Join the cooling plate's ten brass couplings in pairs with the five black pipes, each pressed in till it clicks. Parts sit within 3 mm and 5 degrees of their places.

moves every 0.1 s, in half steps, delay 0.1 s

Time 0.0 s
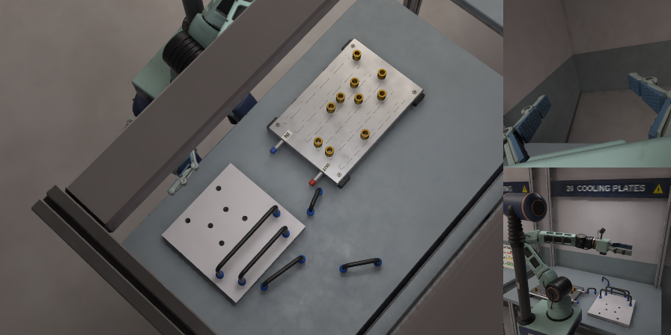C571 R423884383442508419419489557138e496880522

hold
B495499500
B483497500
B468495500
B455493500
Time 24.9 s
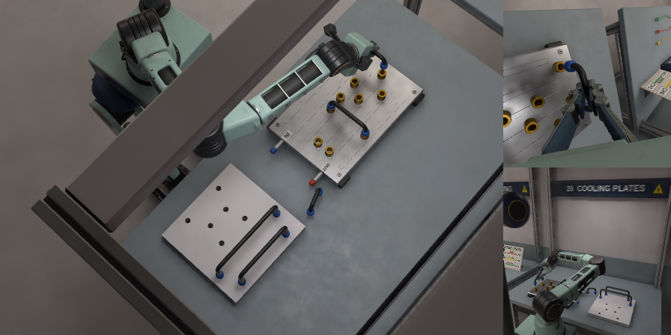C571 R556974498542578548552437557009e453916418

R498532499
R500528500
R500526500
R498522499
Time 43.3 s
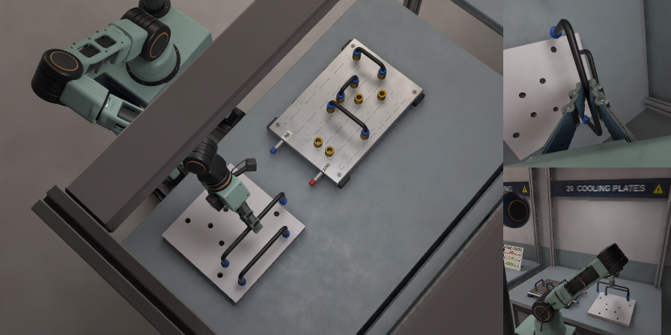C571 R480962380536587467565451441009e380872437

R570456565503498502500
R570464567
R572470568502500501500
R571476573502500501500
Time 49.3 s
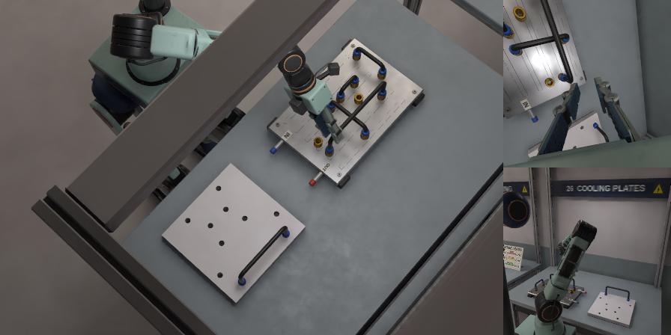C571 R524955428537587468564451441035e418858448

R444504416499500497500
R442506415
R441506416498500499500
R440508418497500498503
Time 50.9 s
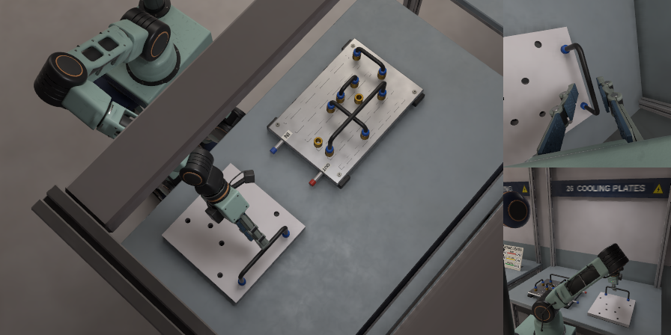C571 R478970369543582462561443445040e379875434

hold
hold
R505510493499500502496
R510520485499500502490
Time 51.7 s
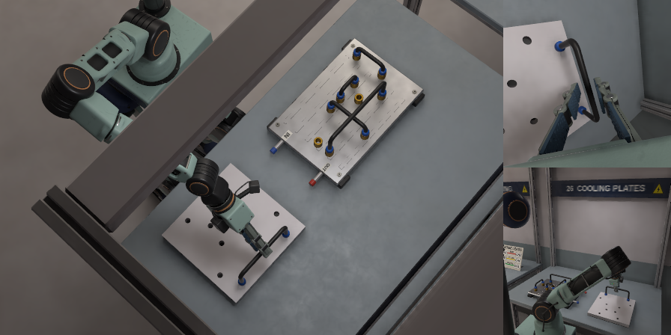C571 R482978364542582461561443445030e383880428

hold
hold
hold
R500500500500500500470
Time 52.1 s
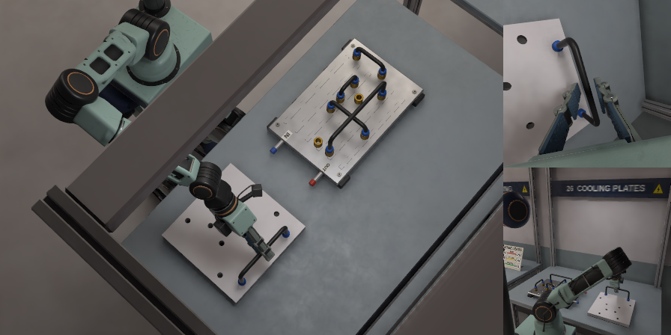C571 R482979364542582461561443445030e384880427

hold
hold
hold
hold
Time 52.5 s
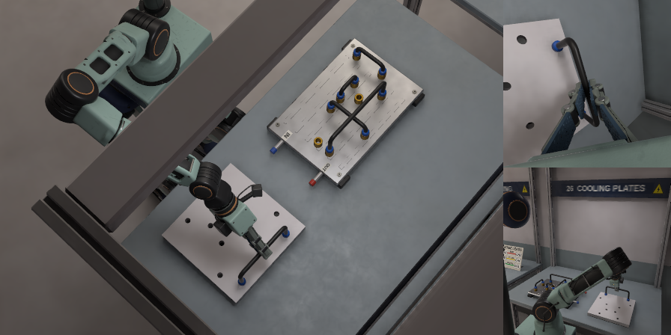C571 R482979364542582461561443445010e384880427

hold
hold
hold
R500496500
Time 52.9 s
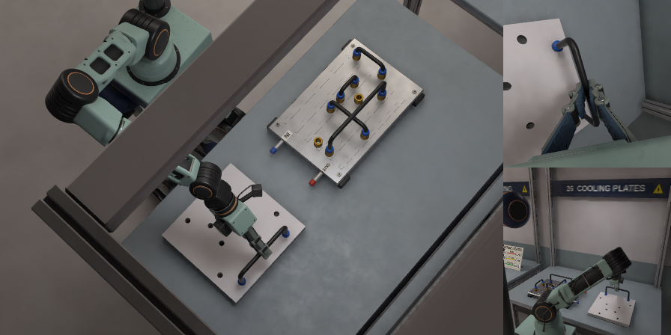C571 R482979364542582461561443445009e384880427

R500488500
R500478500
R500468500
R505452506
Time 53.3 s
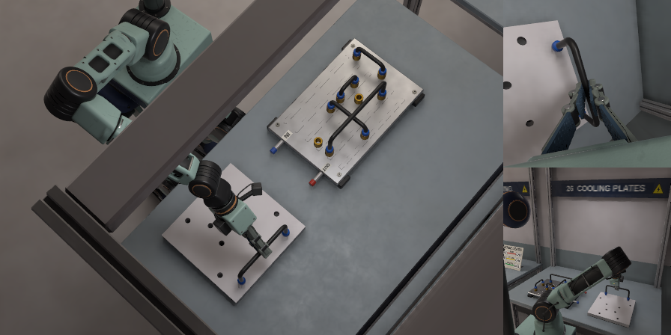C571 R482975364542582461561443445009e383879428

R511436515
R519424525502500501500
R527416535
R531416543503500502500
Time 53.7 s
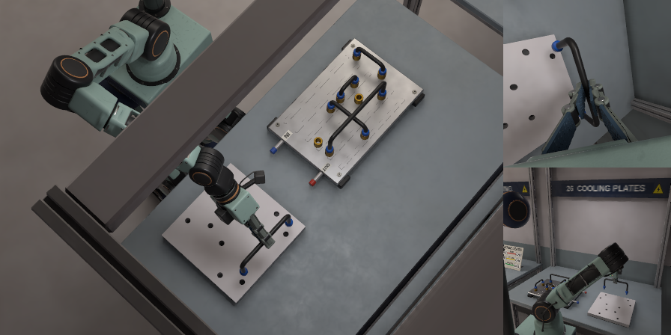C571 R486959369542582462561443445009e383873434

R534416550
R539420556502498501500
R542428560502498501500
R544438566503500502500
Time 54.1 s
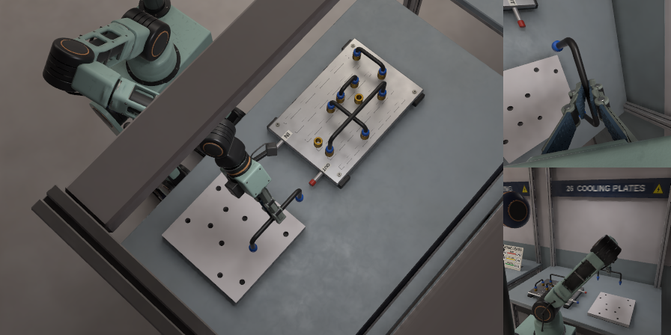C571 R494941381541583463562445444009e386866441

R547446573
R551456578
R552464584502498501500
R552476587
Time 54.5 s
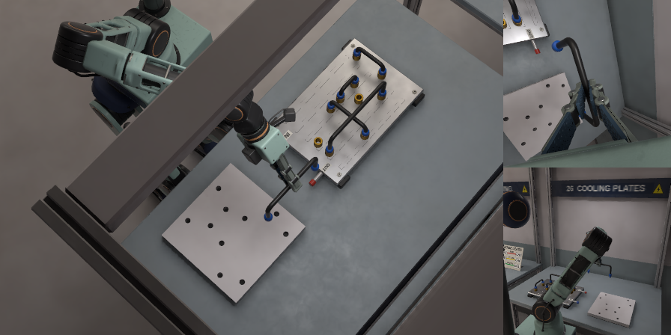C571 R504931398540584464562446444009e393859448

R552484587
R550488587e543472539
R548492589500500500500
R549500591
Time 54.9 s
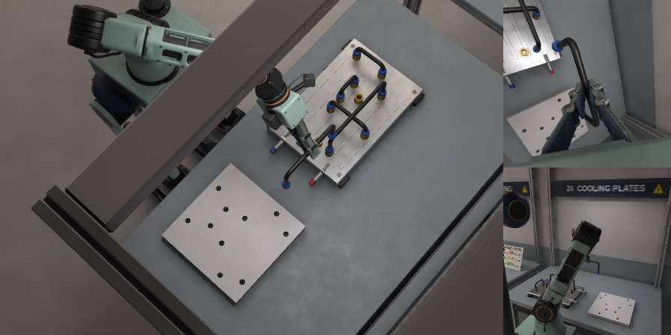C571 R516928417540584464563446444009e402853456

R547508590
R545522591
R539534585498500499500
R536548578
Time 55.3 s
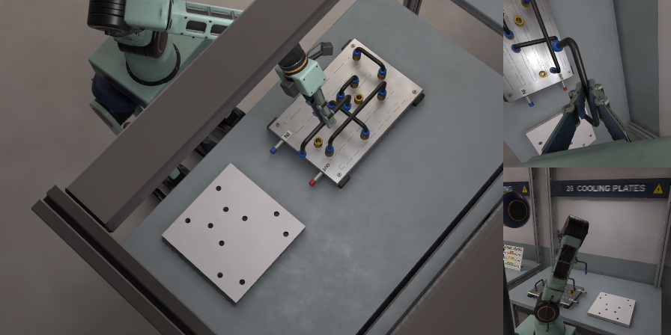C571 R525933437540584463562446444009e413850464

R534562574499498497500
R531572567499498497500
R526578561499498497500
R521580551
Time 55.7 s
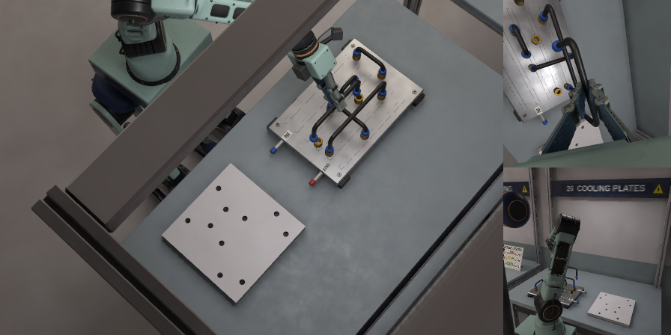C571 R532948451541583462562444445009e425850467

R516574540
R509556526
R504534512
R499516504
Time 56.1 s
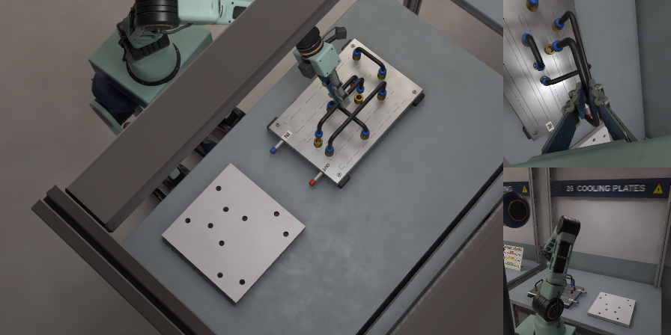C571 R534960458542583463562444445009e434854464

R500504500498500499500
hold
R500498500500500500500
hold
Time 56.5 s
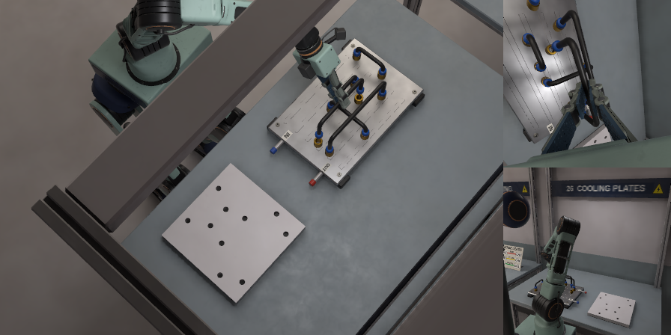C571 R534961458542582462562443445009e435854464

hold
R500508500
R500518500498502499500
R500526500
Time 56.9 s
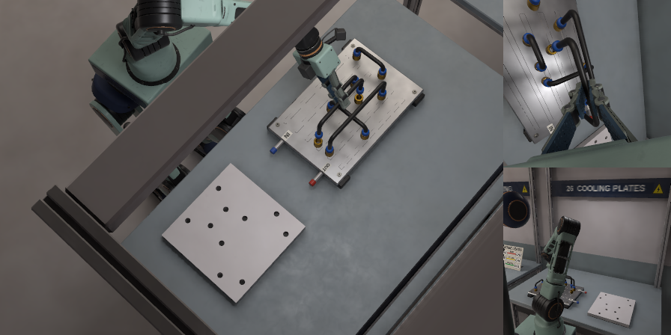C571 R534962457542582462561443445009e436854463

R500530500
R498530499
R497528501
R499524502
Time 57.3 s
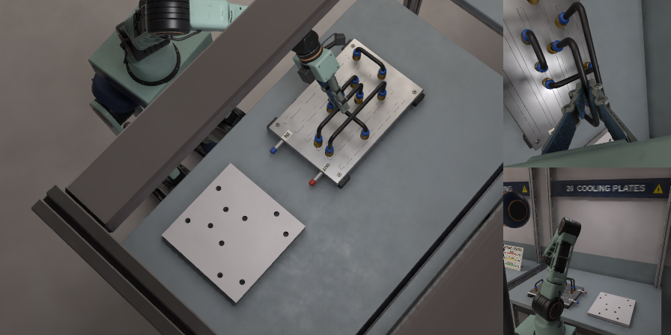C571 R534969457542582461561443445009e440857462

R500520500
R500514500
R500510500
R500510500
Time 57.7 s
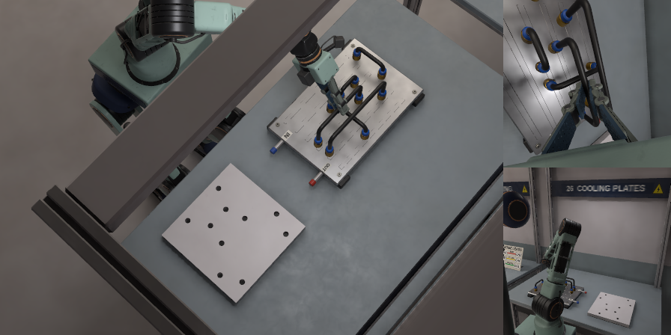C571 R534971457543581461560442445009e442857461

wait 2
R500502500
R500496500
hold
R500494500
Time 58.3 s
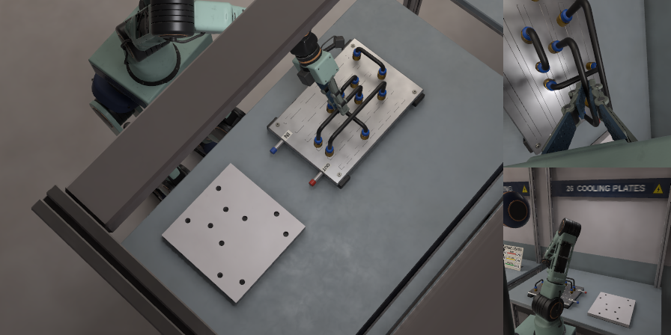C571 R534971457543582461561442445009e441857461

hold
hold
R500498500500500500517
R500500500
hold
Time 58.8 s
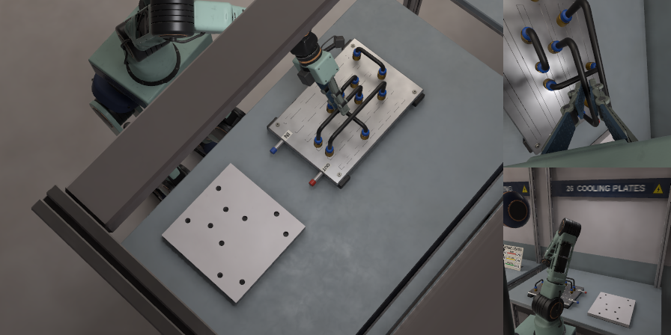C571 R534970457543582461560442445021e441857461

hold
hold
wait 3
R495492504
R492484509500500500504
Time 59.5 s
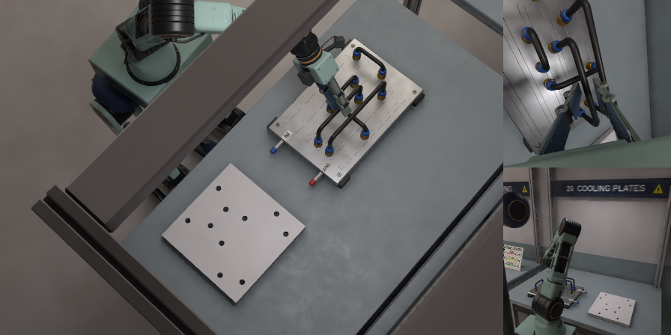C571 R534971457542582461561443445027e441857462

R485468514
R480456518500500500506
R480442518e451472537
R483432515500500500511
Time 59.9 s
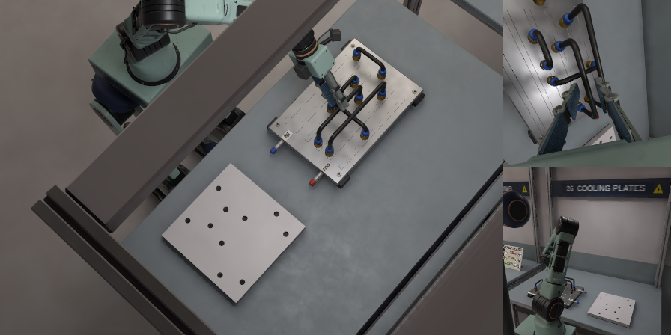C571 R531963461543582461561442445035e432852468

R486426510
R489424509500502500516
R493440507
R495458507
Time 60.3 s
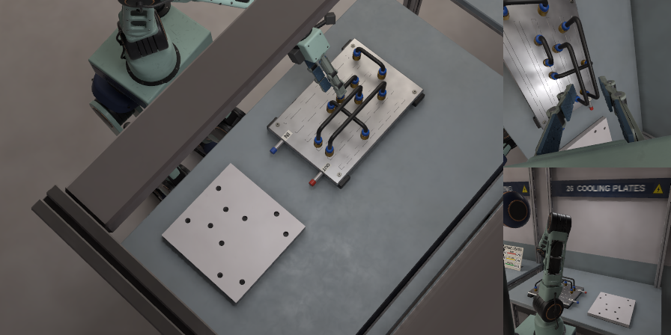C571 R528947463543581461560442445056e421846481

R498468503e480494537
R495468504e480496533
R495470504500500500504
R496472502
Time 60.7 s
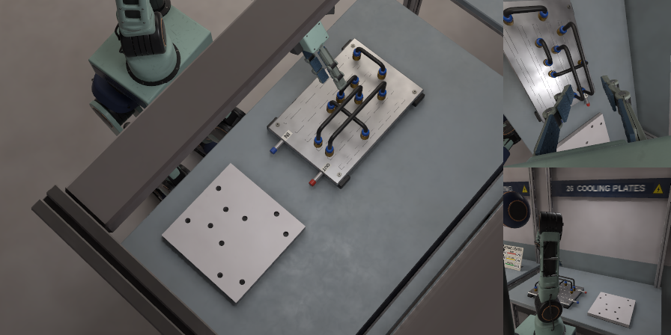C571 R527940464543582461560442445058e417845487

R496478502e488500475
R499488502e496500492
hold
hold
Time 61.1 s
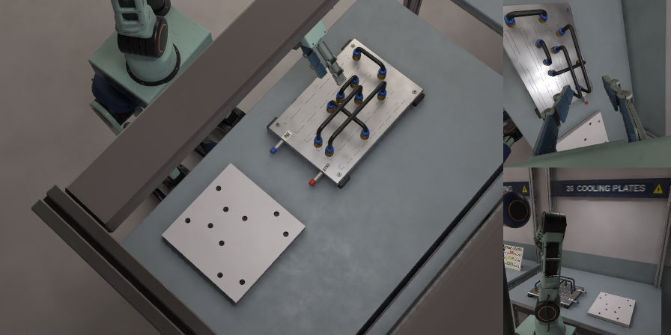C571 R526936465543582461560442445061e415846484

hold
hold
hold
hold
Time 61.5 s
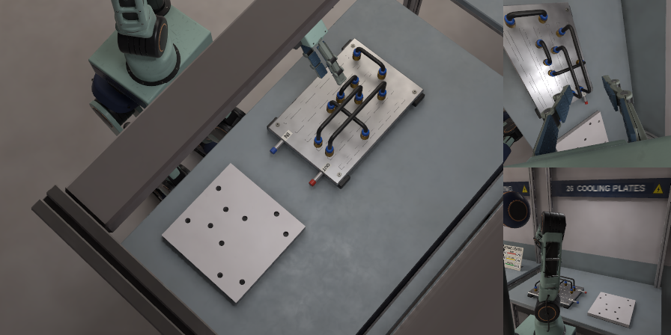C571 R526936465543582461560442445061e415846484

hold
hold
hold
hold
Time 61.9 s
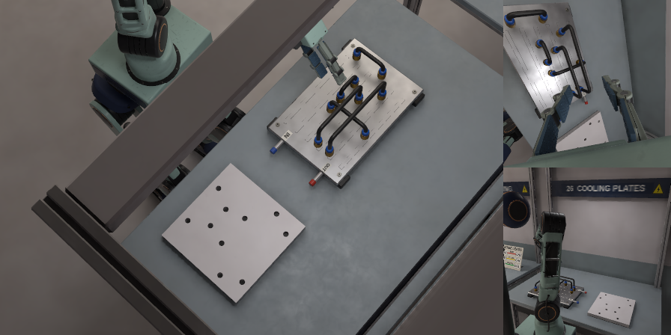C571 R526936465543582461560442445060e415846484

done
